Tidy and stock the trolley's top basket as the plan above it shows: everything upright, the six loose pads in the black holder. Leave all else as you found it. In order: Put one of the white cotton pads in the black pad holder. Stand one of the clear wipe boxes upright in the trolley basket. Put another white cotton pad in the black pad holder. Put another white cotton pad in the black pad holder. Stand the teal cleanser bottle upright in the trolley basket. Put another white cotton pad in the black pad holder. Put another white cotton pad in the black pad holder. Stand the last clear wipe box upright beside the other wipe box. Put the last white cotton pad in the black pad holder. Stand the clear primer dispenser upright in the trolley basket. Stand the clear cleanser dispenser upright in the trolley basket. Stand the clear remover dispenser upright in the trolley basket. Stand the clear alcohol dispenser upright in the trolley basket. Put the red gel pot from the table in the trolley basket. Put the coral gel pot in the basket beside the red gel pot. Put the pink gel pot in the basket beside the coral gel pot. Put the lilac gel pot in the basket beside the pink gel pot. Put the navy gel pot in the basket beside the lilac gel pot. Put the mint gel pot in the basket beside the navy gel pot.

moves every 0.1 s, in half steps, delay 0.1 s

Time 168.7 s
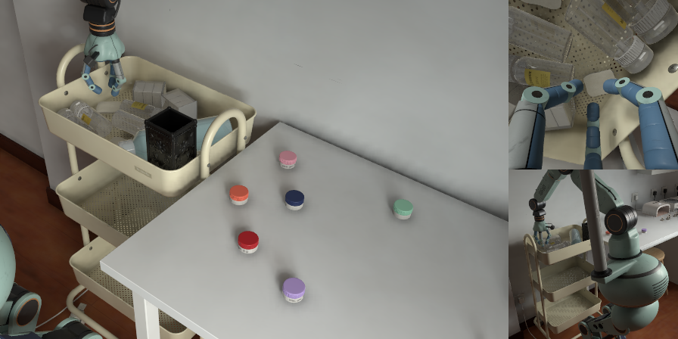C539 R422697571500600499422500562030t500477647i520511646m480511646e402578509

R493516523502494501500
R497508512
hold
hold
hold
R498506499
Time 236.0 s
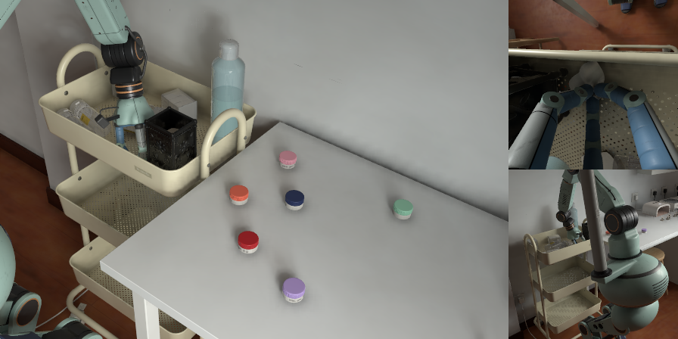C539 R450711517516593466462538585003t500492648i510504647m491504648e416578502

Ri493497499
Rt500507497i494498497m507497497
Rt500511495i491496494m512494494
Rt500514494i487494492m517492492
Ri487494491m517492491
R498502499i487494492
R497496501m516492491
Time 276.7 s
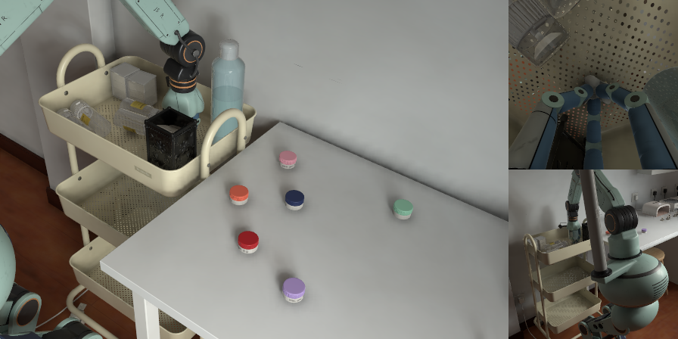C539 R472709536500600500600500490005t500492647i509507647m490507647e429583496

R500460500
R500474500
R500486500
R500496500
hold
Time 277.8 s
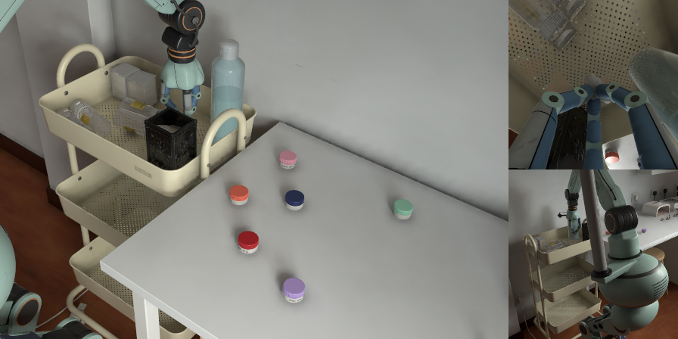C539 R472688535500600500598500482005t500492647i509507647m490507647e423572490

R498376472500526500500
R496384454497526501500
R493400437497524501500
R492432416500524500500
R488472405500524500500
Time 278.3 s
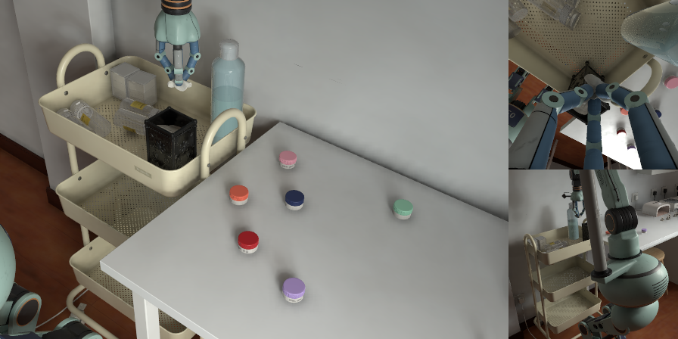C539 R471658523500600501591500459005t500492647i510506647m490507647e411556476

R491516413497522501500
R493552437497516501500
R497568465499508502500
R499566488500504500500
R499552497
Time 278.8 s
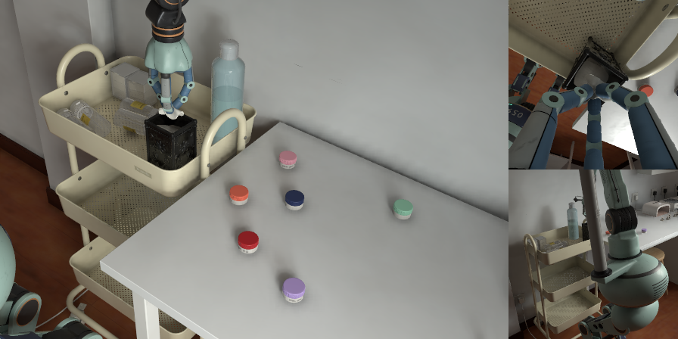C539 R469667506500600501584501446005t500492647i510506647m491507647e408552469

R498536499
R500516500t500505496i492495495m507494495
Rt500497498i500499498m500498498
Rt500491499i505502499m494501499
R500500500t500491500i506504500m494503500
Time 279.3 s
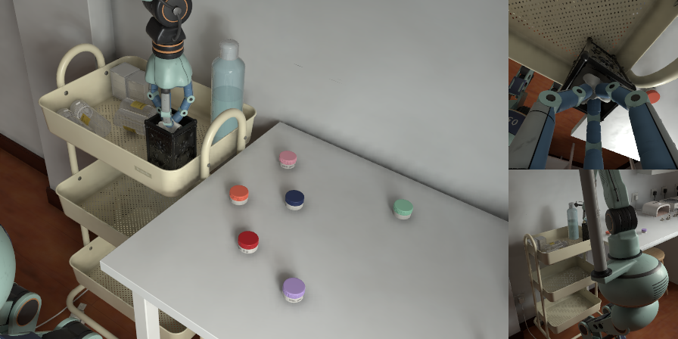C539 R469673506500600500584500446007t500489646i510506646m490506646e412554472

Rt500492501i506504501m494503501
Rt500497501i503502501m497502501
hold
Rt500501500
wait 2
R499486502
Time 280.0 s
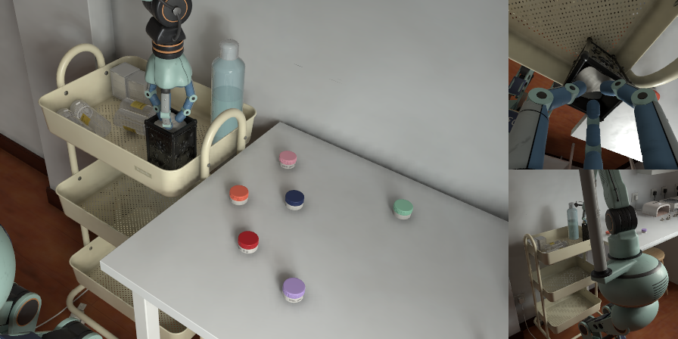C539 R469673506500600500584500446021t500481647i516509647m484509647e412554472

R497470505500496500500t500495500i504503500m495503500
R492456516501482498500t500483500i515509500m485509500
R484452528503468499500t500480500i518510500m482510500
R473468547505454498500
R463494562506442496500
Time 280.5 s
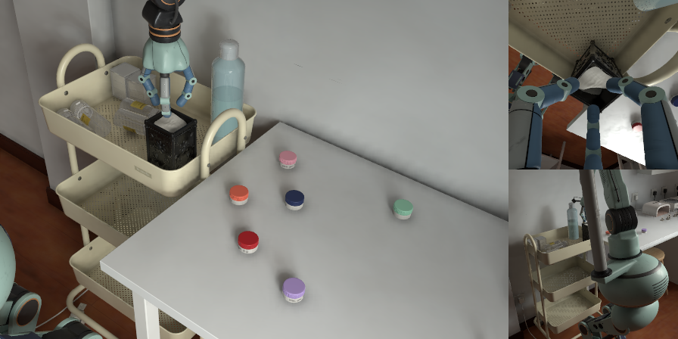C539 R467665509501600501590500457047t500468647i527516647m473516647e407552470

R458514568505436494500
R456526567505436494500
R457534566505436494500
R459536565506438492500
R461540566506436492500
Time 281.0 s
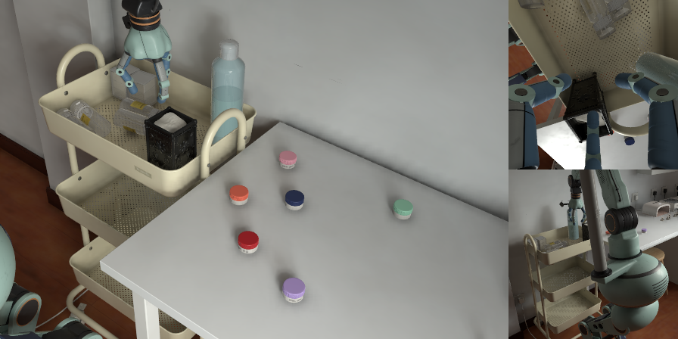C539 R456668527504600507599495513063t500461647i534520647m465520647e404553475

R460544563506436492500
R462548559505438489500
R463552558505436489500
R468556551503438488500
R471558546503440488500
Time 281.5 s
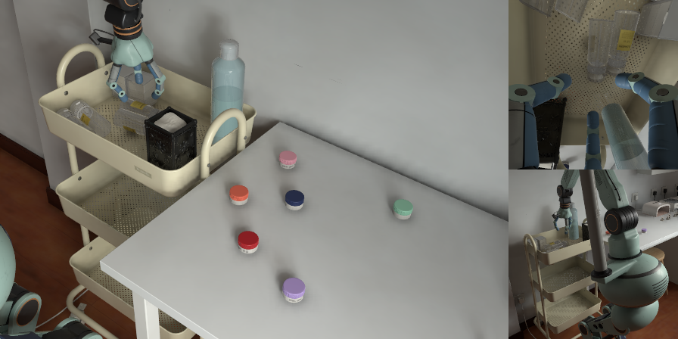C539 R446681544507599514573485566064t500461647i535520647m465520647e405558484

R480550532503454490500
R489536517504470493500
R495518506502484496500
hold
R500500500
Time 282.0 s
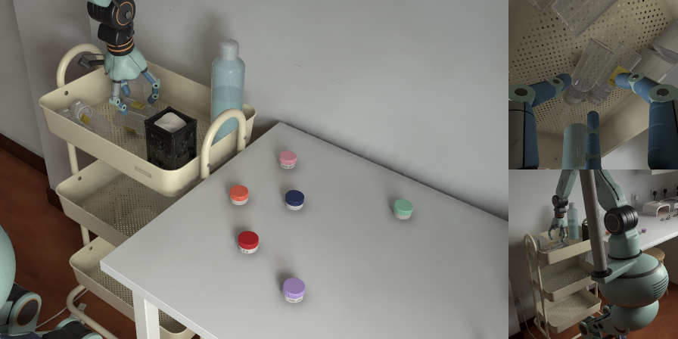C539 R441692552509598519543479588064t500461647i535520647m465520647e407564492

R500500500500500500500
R500502500
R500508500
R502516501
R503530504
R502542505
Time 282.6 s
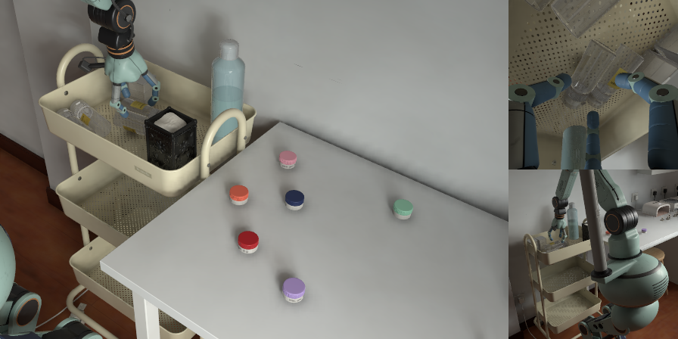C539 R441695552509598519542479588064t500461647i535520647m465520647e407565493

R501542507
R502536505
R503524504
R501514503
hold
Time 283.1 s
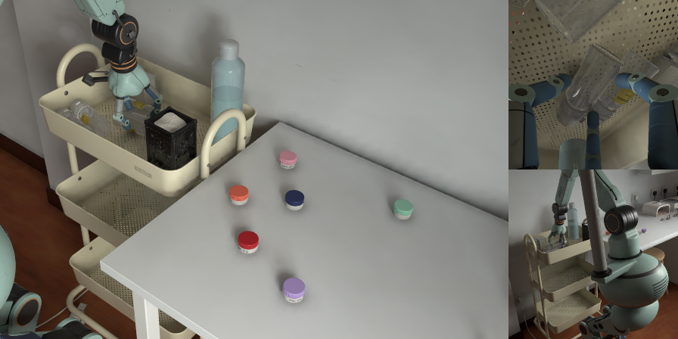C539 R442704553509598518542480588063t500461647i535520647m465520647e411571499

R500502500
hold
Rt500513500i489494500m511495500
hold
Rt500512500i489494500m511494500
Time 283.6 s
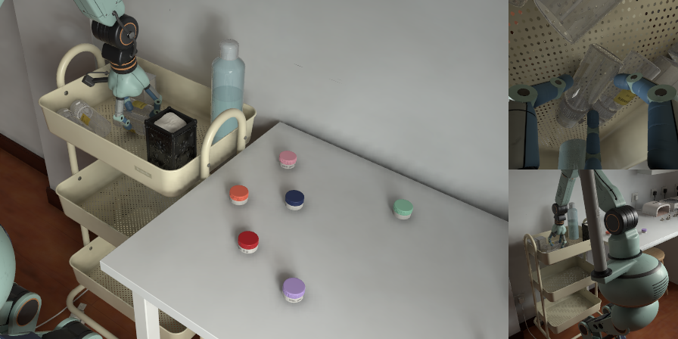C539 R442704553509598519542479588054t500466647i531518647m470517647e411571499

Rt500502498i498497498m501498499
Rt500504497i497495497m504496497
hold
Rt500509498i495494498m507494498
Ri496494499
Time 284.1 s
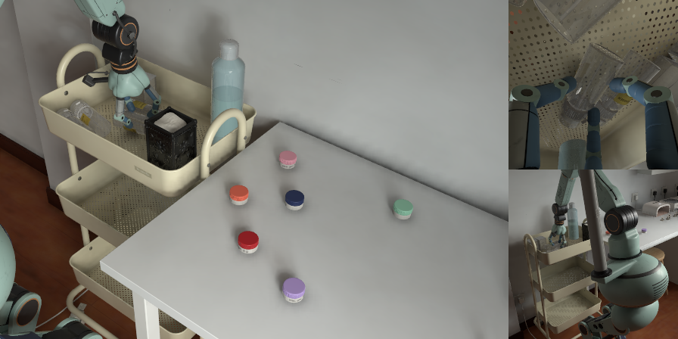C539 R442704553509598519542479588047t500468646i526517646m473517646e411571499

hold
hold
Ri498494499m504494498
R498502499500502500500
R497502496500510500500
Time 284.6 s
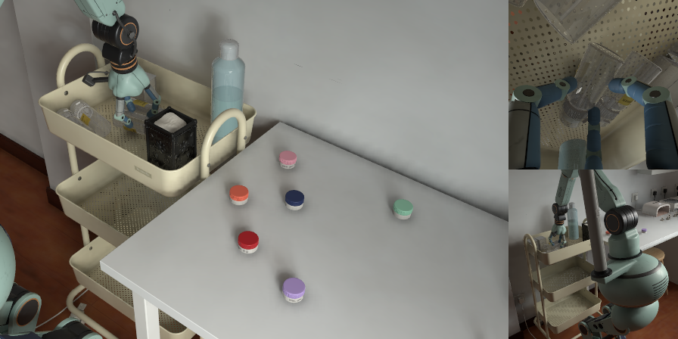C539 R442704553509598519543479588046t500469647i525516646m474517647e411571499

R494502490500520500500
R490502484500534500500
R488502479498544499500
R486502478498546499500
R487502480498540499500
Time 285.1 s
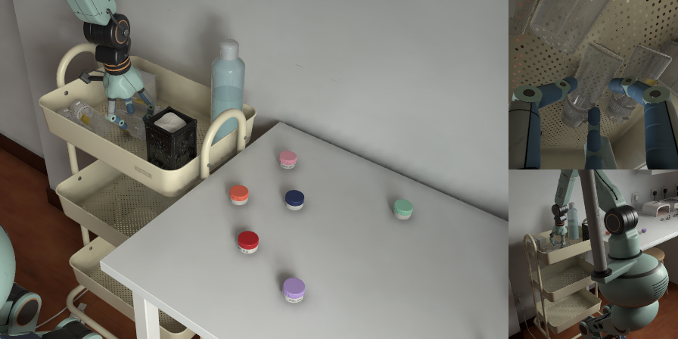C539 R440704550514598516565479573045t500469647i525516646m474517646e409570498

R490502484500532500500
R495502488500520500500t500504499i499497500m502496499
R498502495498510499500t500501500i500499500m500499500
Rt500498500i501501500m498501500
Rt500496500i503502500m496502500
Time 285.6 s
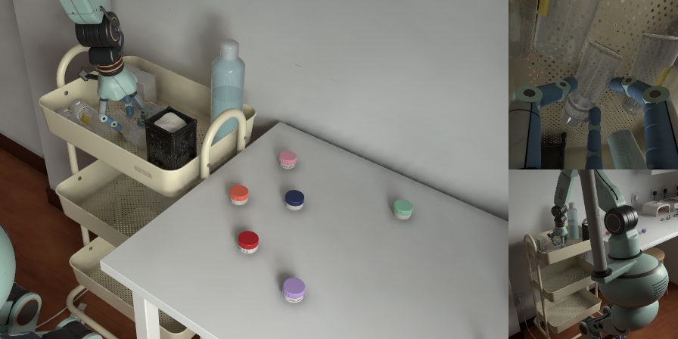C539 R438704547517598513579479558046t500469647i526516646m475517646e407569498

Rt500491500i507504500m492503500
Rt500491500i510504500m489503501
Rt500495500i507502500m490503501
Ri503500500m495501500
Rm500499500
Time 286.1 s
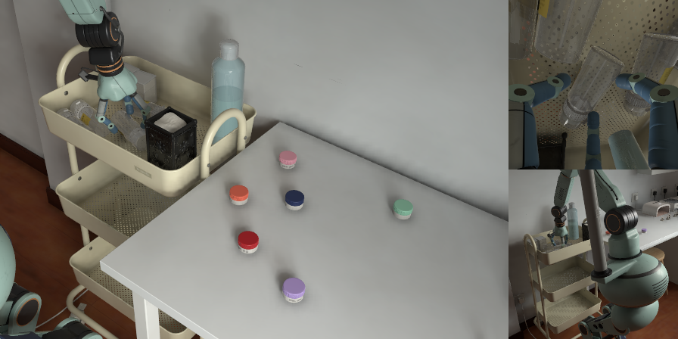C539 R438704547517598512579479558066t500460647i535520647m464521647e407569498

Rm502499500
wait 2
R498490499
R496478498502502501500
R497468496503514504500
R502464492502530505500
R506472487505552509500
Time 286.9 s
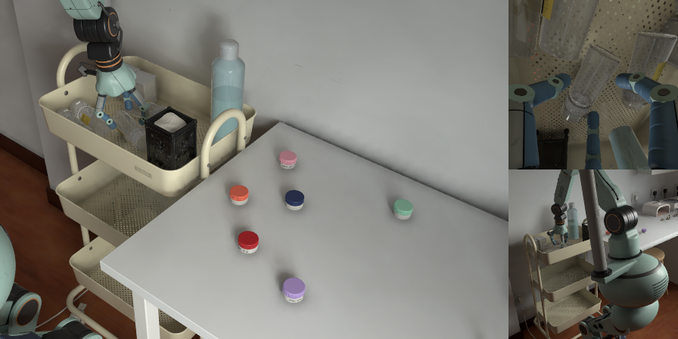C539 R438700547516598513581479555064t500460647i535520647m465520647e406566496

R511486486507568512500t500502500i499499500m502499500
R514494485507574512500t500501500m501499500
R514494485505576512500
R514494485505576512500
R514494485505576512500
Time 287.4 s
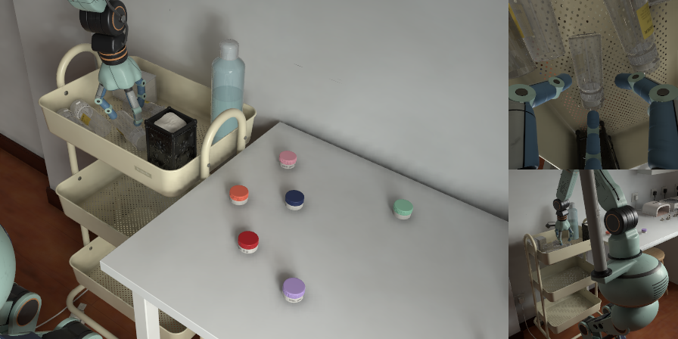C539 R440696543513599509599488498062t500461647i534519647m466519647e406564492

R514496485504578511500
R514496485502580510500
R515496483502580510500
R515496483502578510500
R515498483501576507500
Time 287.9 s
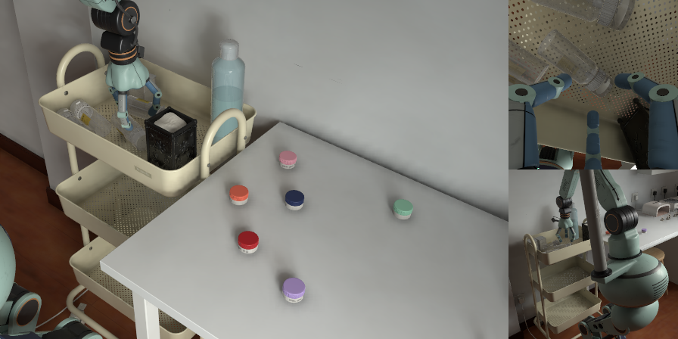C539 R444694538508600506572498431062t500461647i534519647m466519647e409563490

R514500485501576507500
R514500485499576506500
R514502485499578506500
R513508486499578506500
R510510489497574505500
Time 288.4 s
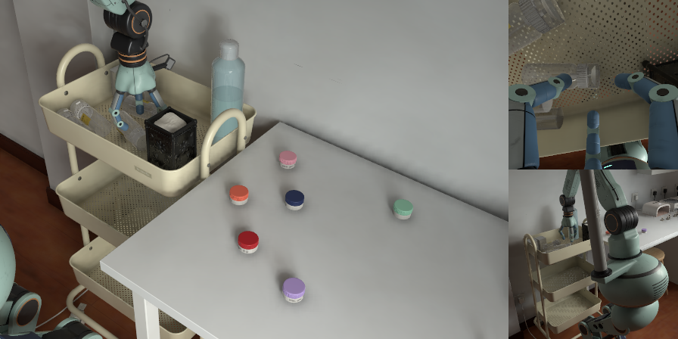C539 R448694534503600502508502400062t500461647i534519647m466519647e412564489

R508510493497558505500
R504508497498536504500
R501506498497518501500
hold
hold
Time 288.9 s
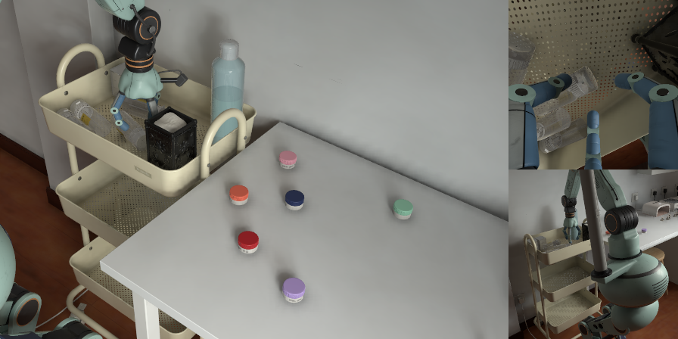C539 R449697532500600500463500407062t500461647i534519647m466519647e414566490

hold
R502506501
R504516502
R504530500
R504542500500498500500
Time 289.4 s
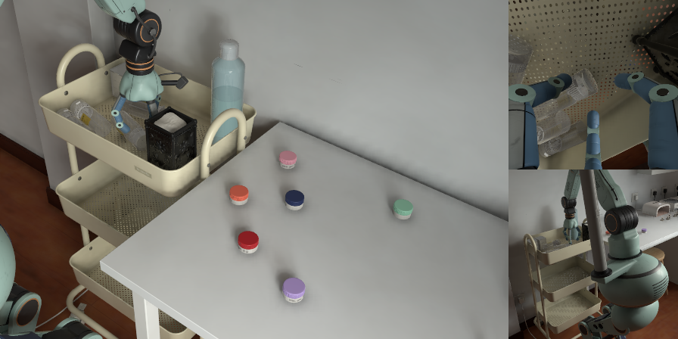C539 R450699532500600500463500407062t500461647i534519647m466519647e415567491

R503544499
R500538500
R500524500
R500512500
hold
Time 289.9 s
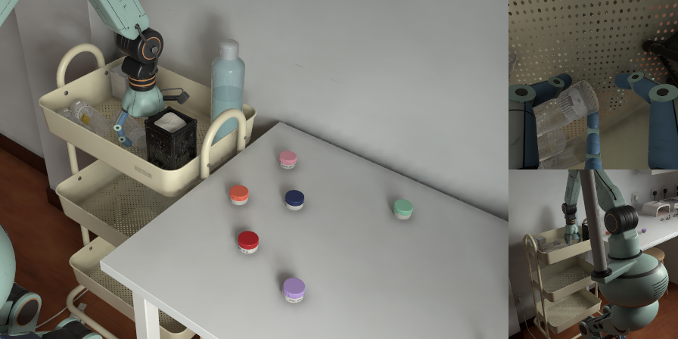C539 R450708532500600499464499407062t500461647i534519647m466519647e418573495

R500502500
Rt500506500i495497500m505498500
Ri491495500
Rt500506500i496498500m505497500
Rt500506500i496498500m504497500
Rt500502499m501499499
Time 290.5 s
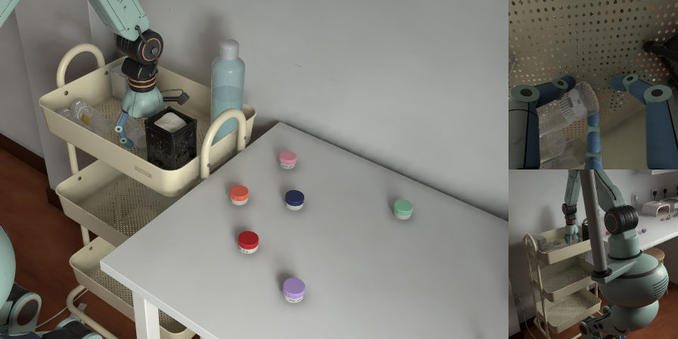C539 R450709532500600500464500407051t500466647i528516647m470518647e419574496

Rt500504499i496498499m504497499
Rt500503499
Rt500504499i496498499m505496499
hold
hold
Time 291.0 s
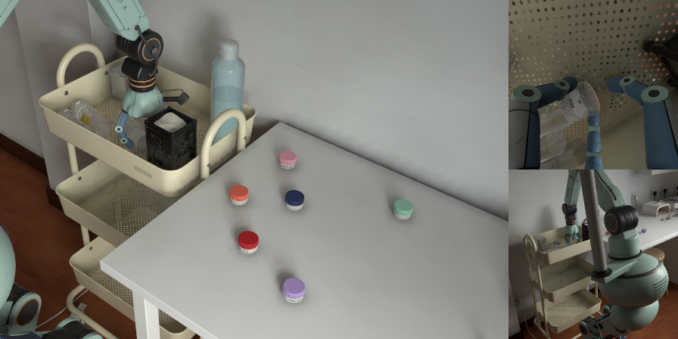C539 R450709532500600500464500407046t500469647i524514646m471518647e419573496

R500492500t500503499i500499500m503496499
R500484500i501500500
R500472500502500501500t500502499i501501500
R499460502504500502500m502497499
R496452505508500506500i501501500
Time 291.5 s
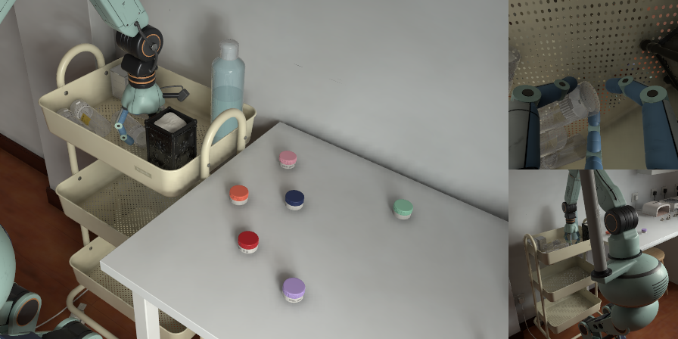C539 R450705532500600500464500407045t500469647i523513646m472518647e418571494

R494446508513500511500t500502500
R491444509514500511500
R490446511514500513500
R492444512515500514500
R492446512516500512500
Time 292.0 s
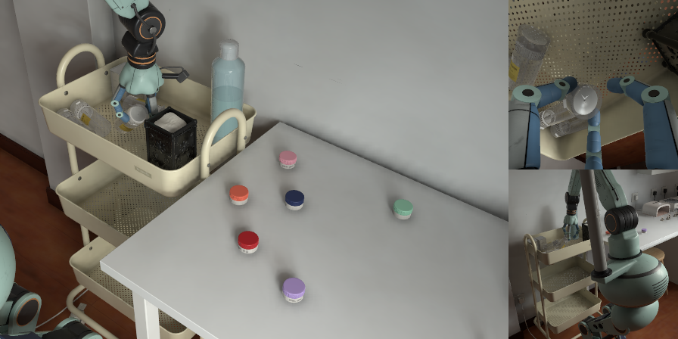C539 R448691534491599511463507407046t500469647i524514646m472517646e414563486

R494458508513500511500
R495474506507500508500
R498488504
R499496502502500501500
hold
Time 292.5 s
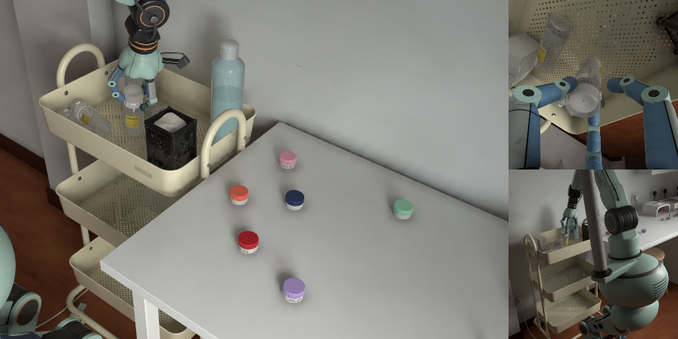C539 R447681537484597520463513408046t500469647i524514646m472517646e412559482

hold
R497492505499488497500
R496482513499472493500t500504499i497498500m504495499
R491468527500448487500i497498499m505495498
R491458540500430482500t500505498i496498499
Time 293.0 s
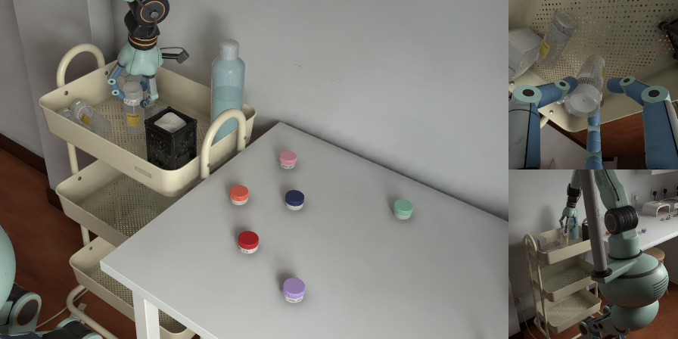C539 R446679538484597519472514405045t500469647i524514646m472517646e411559482

R500458549500422482500
R510464552499420484500t500505499m504495499
R522472555496418485500m504494499
R533478556495416487500
R541488553495418488500
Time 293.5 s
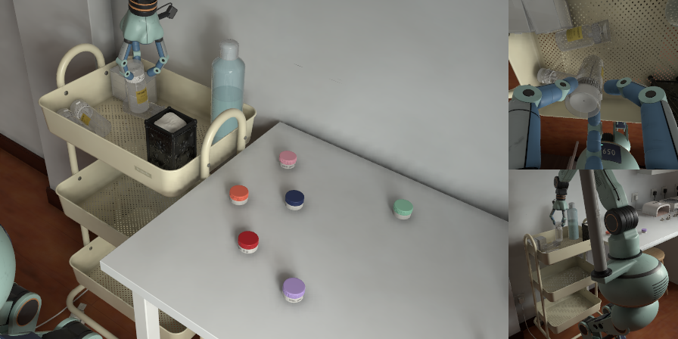C539 R448669550491599508544511411041t500470647i520512645m473517646e409561487

R545498549494418490500
R550506542493418492500
R554510540494418495500
R556516532490418497500
R557524524489416499500
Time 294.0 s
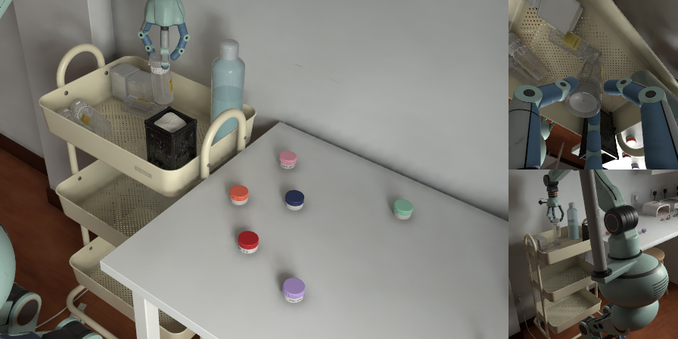C539 R461669563497600496594501467041t500470647i520512645m473517646e416574499

R558530517489416499500
R556532508488418501500
R552536494485420504500
R547538485485422504500
R535532484489438504500
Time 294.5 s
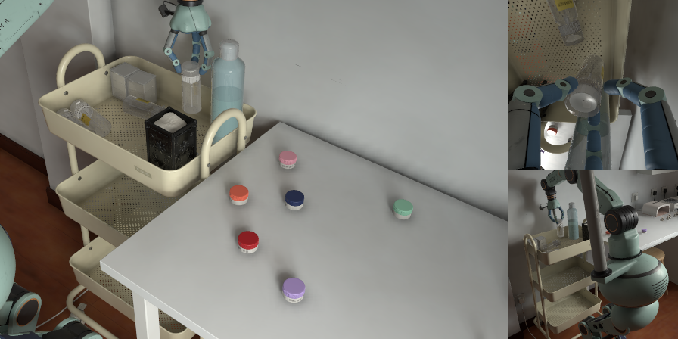C539 R476677565504599484591503542041t500470647i520512645m473517646e424592507

R520520487492462503500
R508510493495482502500
hold
hold
R500498500501500498500
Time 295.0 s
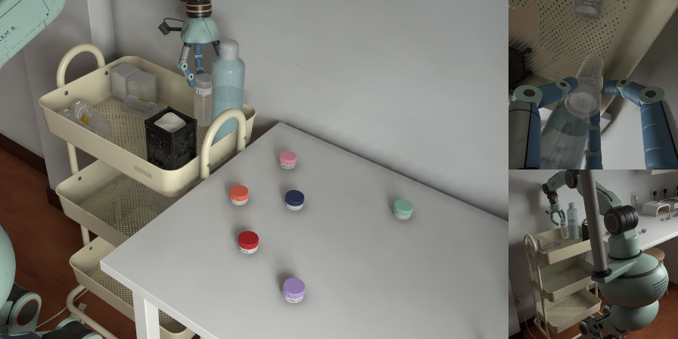C539 R481682562507598480572509569041t500470647i520512645m473517646e426597509

hold
hold
hold
R504506500502500501500
R512512499505500503500
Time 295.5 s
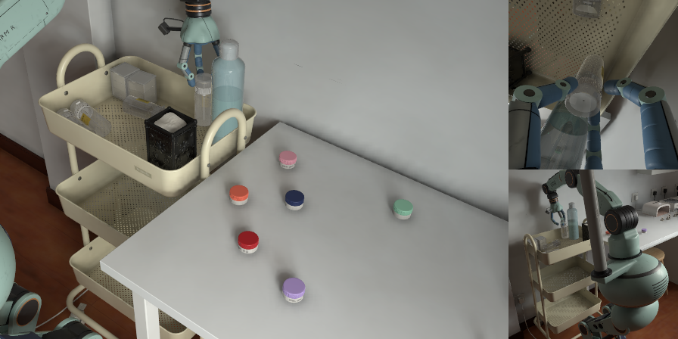C539 R481681563508598480572508569041t500470647i520512645m473517646e426596508

R517520497508500502500
R520524496508500502500
R512520497
R504512500t500504499m503495499
R500506500t500501500m501498500
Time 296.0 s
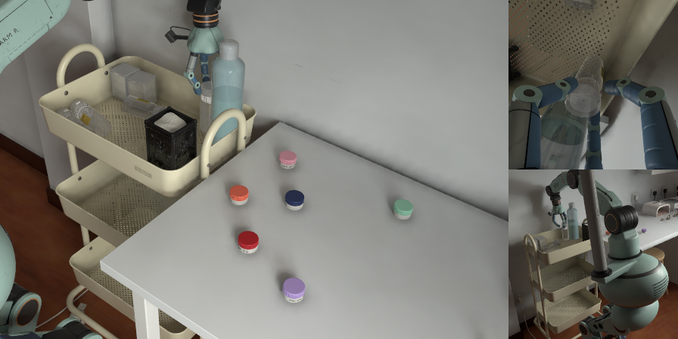C539 R485687562506599485572506569041t500470647i520512645m473517646e429598507

Rt500499500i501501500m499501500
Rt500497500i503502500m497502500
Rt500495500i505503500m496503500
hold
Ri504502501m499500500
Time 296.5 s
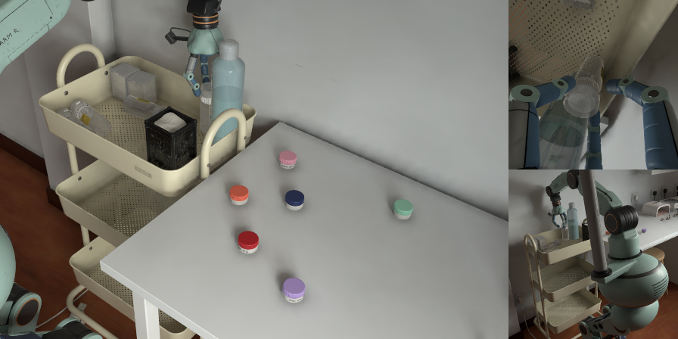C539 R485687562507599485572506569049t500465647i523514645m470519647e429598507

Ri505503501
Ri505502502
Ri504502501m500499500
Rm500499500
Ri502501500
hold
R500498500
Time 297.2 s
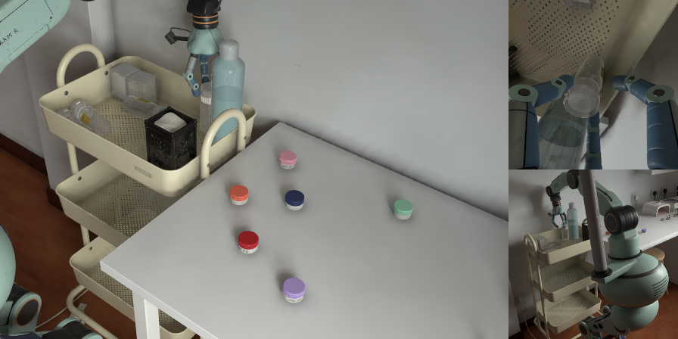C539 R485687562507599485572506569056t500464647i530518646m469518647e429598507

R500490500
R498480499t500497500i503502500m497501500
R489466499503502499500
R475456497504504500500
R446462492507506504500
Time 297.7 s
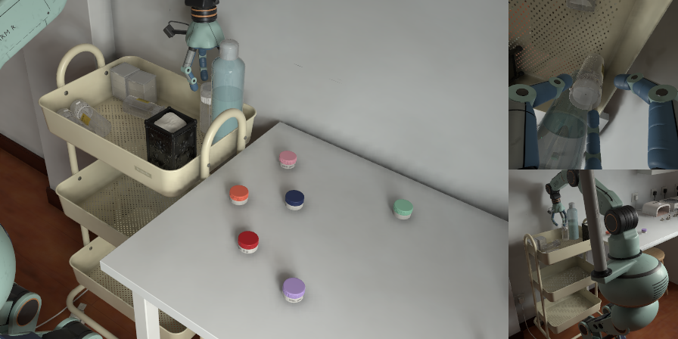C539 R483682562507599486573505569061t500461647i533519647m467519647e427595506

R422482486509510504500
R418514486510512503500
R426542488511514505500
R446566492511512505500
R467578495511512505500
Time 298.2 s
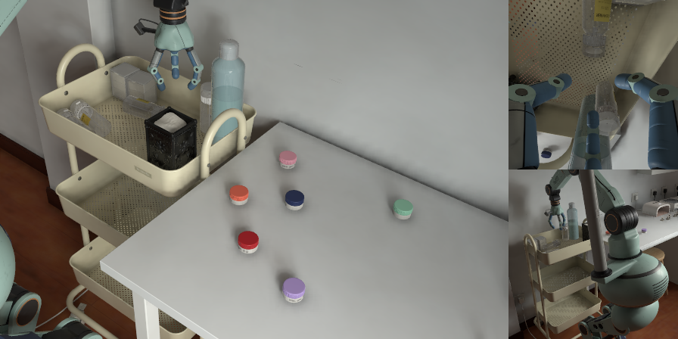C539 R464684559503600495579501561062t500461647i534520647m466519647e419579501

R484566497509508504500
R495544497505506503500
R498522499
hold
hold
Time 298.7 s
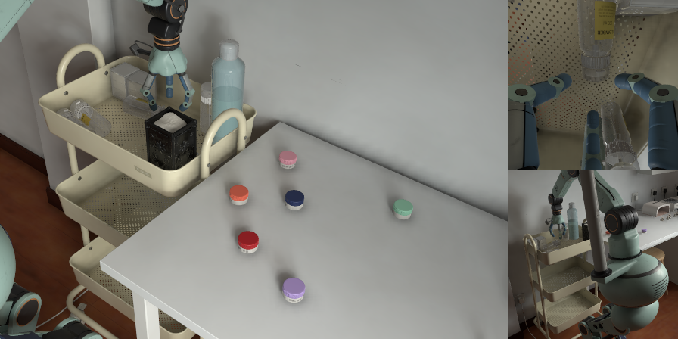C539 R461697559500600500583500556062t500461647i534520647m466519647e420582503

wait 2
R500508500
R499518502
R500532504
R500540504
R501542503
